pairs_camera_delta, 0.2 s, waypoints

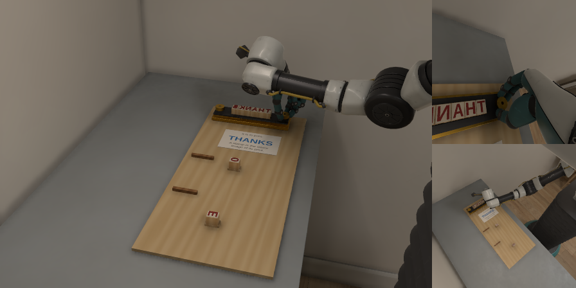R 185 -82 1282, -2 85 53, 77 -32 55, 18, tips 12 30 124, 23 64 125, 6 64 124, -10 40 59, -21 39 53. Base. Camera 654, 1 -85 -53

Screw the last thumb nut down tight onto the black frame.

position x=-1 y=+0 z=+1 rotation rx=+0.0 ry=+15.6 rz=+9.6 grip=-15 thumb thumb_x=+5 thumb_y=+9 thumb_z=-2 index index_x=+0 index_y=-4 index_z=-1 middle middle_x=+0 middle_y=-2 middle_z=+0 ring ring_x=+0 ring_y=+1 ring_z=-2 little little_x=+0 little_y=+1 little_z=-2 | base forward=+0 left=+0 turn_left=+0.0
